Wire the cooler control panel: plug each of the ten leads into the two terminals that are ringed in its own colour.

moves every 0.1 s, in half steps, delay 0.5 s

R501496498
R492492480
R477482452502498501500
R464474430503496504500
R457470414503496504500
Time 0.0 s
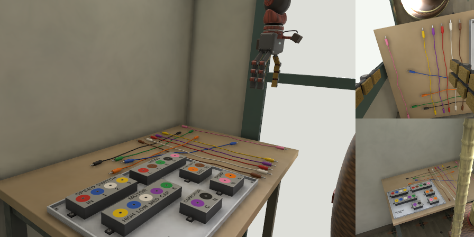C512 R578517474500600500432500427132e619382403

R454470411503496504500
R451470412
R453468413500496504500
R453468413500496504500
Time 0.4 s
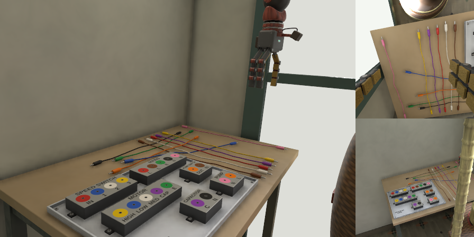C512 R574515467499600501432501426132e620381400

R456470412500496504500
R454470411500496504500
R453470413500496504500
R453468413500496504500
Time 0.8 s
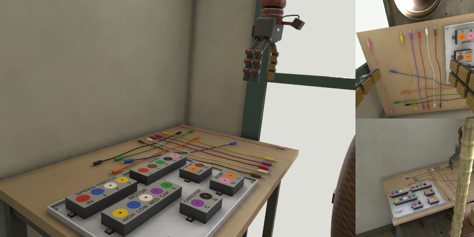C512 R563509448498600504434501425132e624378387

R455468413500496504500
R455468413500496504500
R453468413500496504500
R452468410500496504500
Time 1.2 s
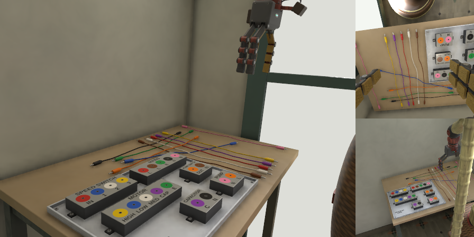C512 R553503428495600506437502423132e629376378

R454470411498496504500
R453470413497496505500
R456470416499496506500
R458470420500496504500
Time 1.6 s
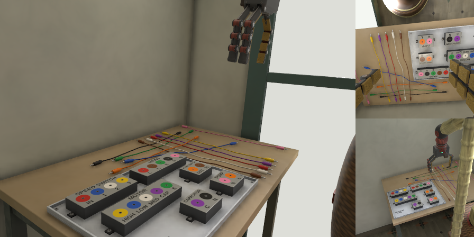C512 R542497409492599508439502421132e633375374

R464474434
R474482450499498502500
R484488469
hold
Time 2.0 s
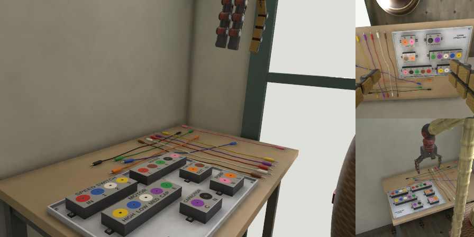C512 R532490390490599509441501419132e632375373

hold
R504498500499498502500
hold
R503498499
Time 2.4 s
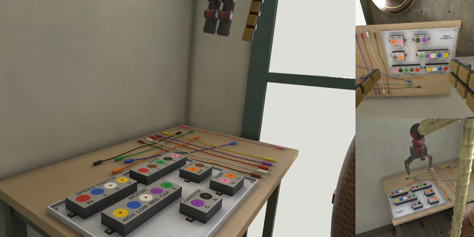C512 R524486377488599510442501418132e629375372

R502506501e493508501
R502520501e493524501
R504534500e493536501
R504546500e491540500
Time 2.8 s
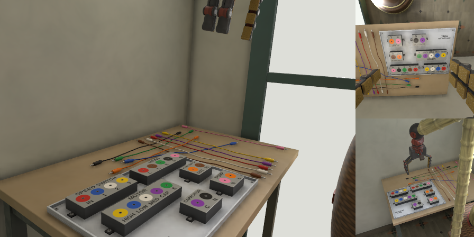C512 R524486376487599509443500418132e628375372

R503542499e491540500
R503538499e493540501
R504534500e496538500
R504532500e496538500
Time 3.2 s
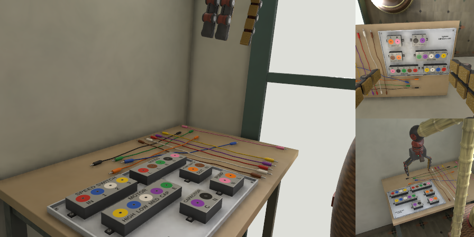C512 R524490376487599509443500418132e628377372

R504532502e494538499
R502532501e494538499
R503534499e494538499
R503534499e494538499
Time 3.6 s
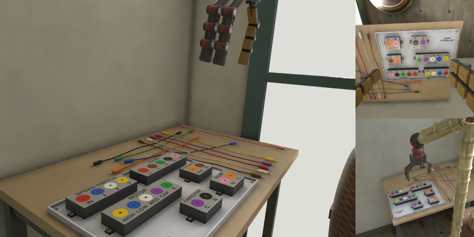C512 R524500376487599509443500418132e628386372

R504528500e497536501
R504514502e500530500
hold
hold
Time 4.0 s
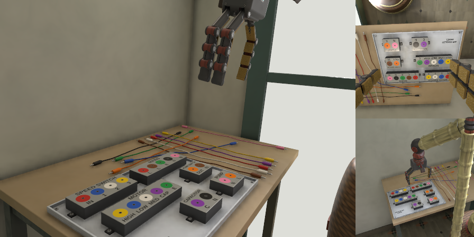C512 R524508376487599509443500418132e628394372

R503496499
hold
R503498499500500500460
R487504516500492500460
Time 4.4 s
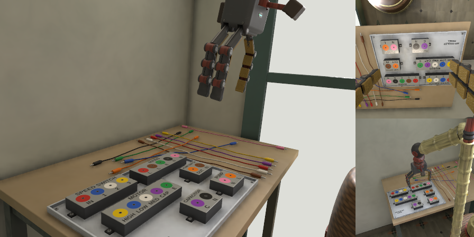C512 R524513376487599509443500418132e628401372

R462514543500476500460
R441526566498464499500
R428530578499460502460
R424532582501456503460
R424530582501454503460
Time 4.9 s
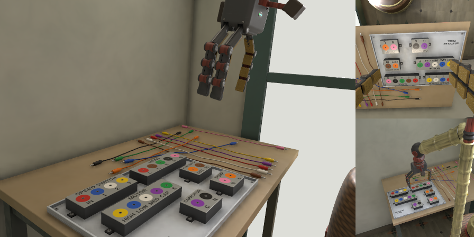C512 R524513376487599509443500418132e628402372

R424528582501454503460
R424528582501456503460
R422530581501456503460
R422532581501456503460
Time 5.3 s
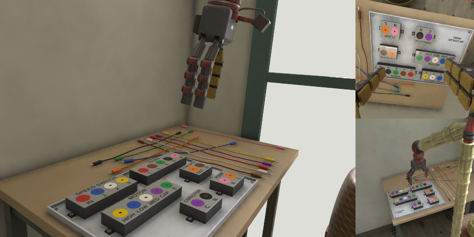C512 R511518388486599505464499407113e615404375

R425540578503456504460
R428550573503458504464
R435564565501462503500
R443580558501468503500
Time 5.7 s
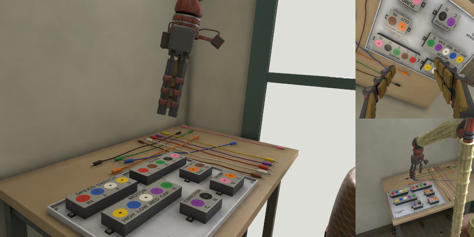C512 R494525407485599499498499400076e595410383

R456588545501474503500
R467590533501480503500
R480578521503488504500
R489560512503492504500
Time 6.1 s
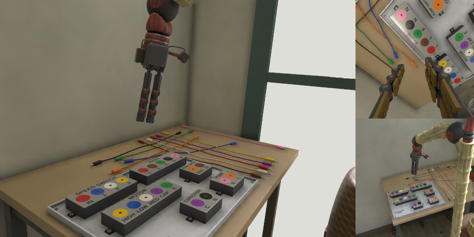C512 R477535424486599494531499405040e577422395

R495532506
R499510502
hold
R503494499500500500500
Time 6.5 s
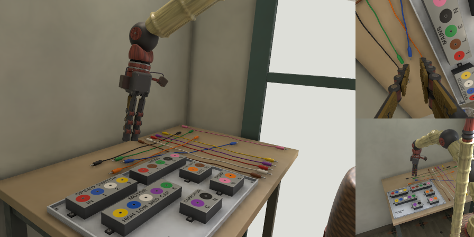C512 R466555435488599491550498413022e562438404

R503496499
hold
R508502502504500497500
R520510506508502488500
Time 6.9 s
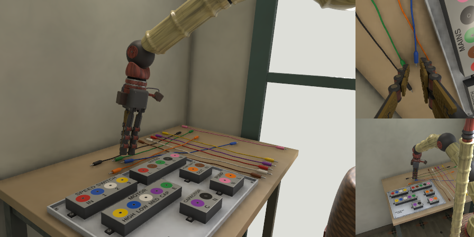C512 R464564437487599491553500415022e558444406

R523518508510502485500
R522522509510502485500
R520524506507502486500
R512522502
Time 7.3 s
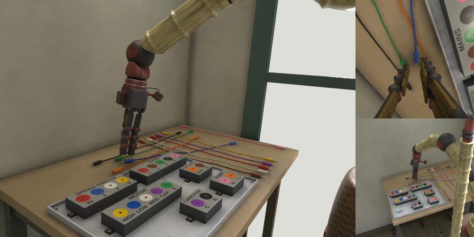C512 R464564437487599491553499415022e558444406

R507514499
R504504500
R504502500500500500478
hold
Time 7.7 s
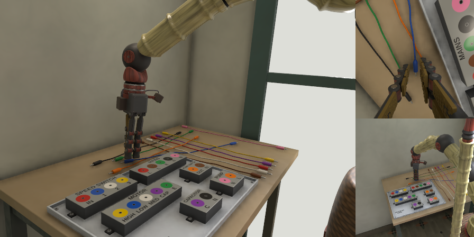C512 R468568438497600498552500415022e556446405

hold
hold
hold
hold
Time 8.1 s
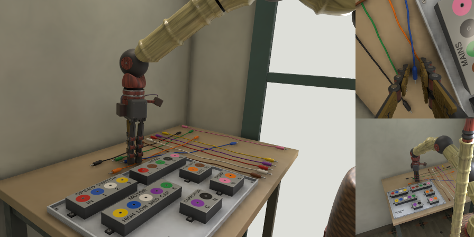C512 R469571439500600499552500414022e554448405

hold
hold
hold
hold
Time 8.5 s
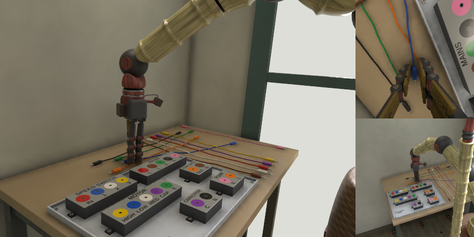C512 R469572439500600499551499414013e554449405

hold
R506486497498488499500
R510476494496478498500
R512476490496474498500
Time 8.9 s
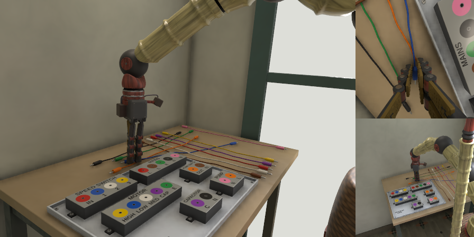C512 R469572439500600499551499414010e554449405

R514486489496472495500
R514494489494470495500
R512498490494472495500
R512500490496474495500
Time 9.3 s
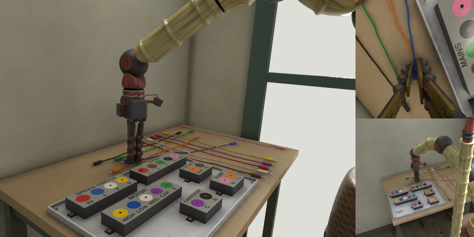C512 R470571438501600499555498416010e554448405

R512500490497476496500
R511508492496482498500
R507514495498488499510
R504510497498492499506
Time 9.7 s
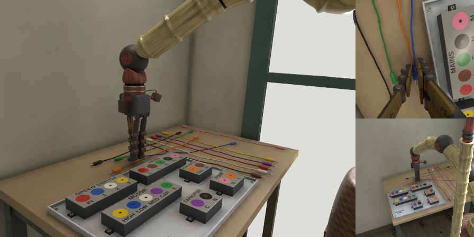C512 R472568436504600496571494430010e555447405

hold
R503500499500500500500
hold
hold
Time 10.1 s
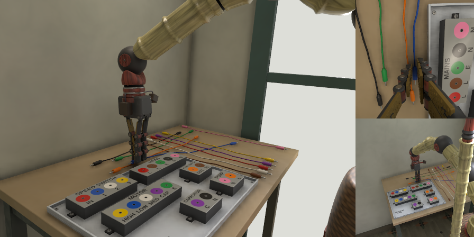C512 R474570434508599494582490443010e554448405

hold
hold
hold
R497476496499502502506
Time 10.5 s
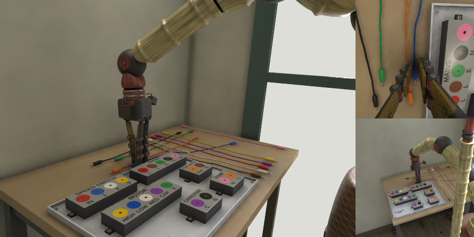C512 R474571434509599494584489446019e553449405

R489454487498502504500
R470454466497504510500
R458474447494506515500
R458490442492506516500
R461494448492506516500
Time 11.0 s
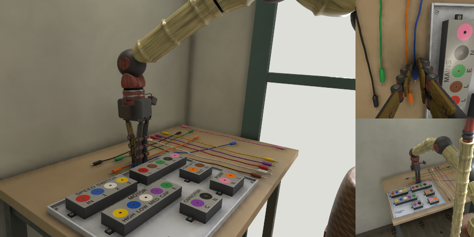C512 R474571434509599494584489446015e553449405

R470494462494504515500
R481494472496502512500
R493496483497502505500
hold
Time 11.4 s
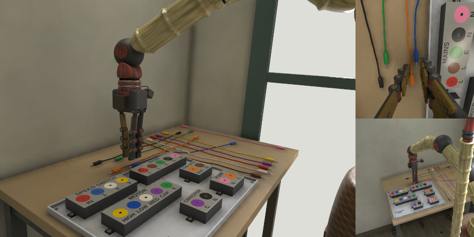C512 R468564427502600492583494444022e554446402

R502496501
R502496501
hold
hold
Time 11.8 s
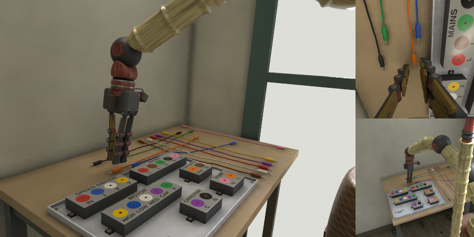C512 R460564418492599488581499442022e555444398

R504494500
R507492499
hold
hold
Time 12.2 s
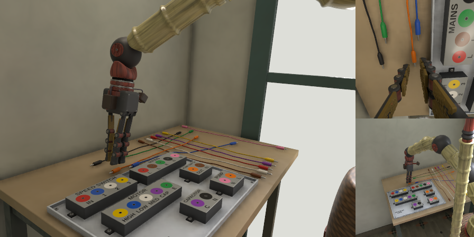C512 R460564417491599487581499441022e554445398

hold
R506508510506496497500
R510522521514494491500
R513530523517494489500
R514528521516494490500
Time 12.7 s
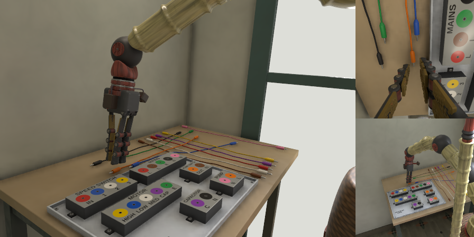C512 R460563417491599487581499441022e555444398

R509524514510494494500
R506522505
R504512502503500499500
R505506498502500501478
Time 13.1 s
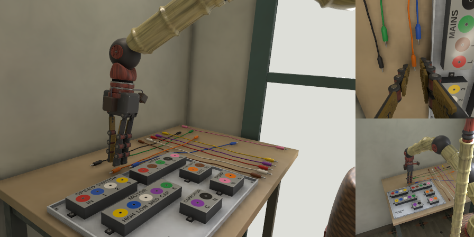C512 R461566419495600492582500443022e553446398

R505506498500500500500
hold
hold
hold
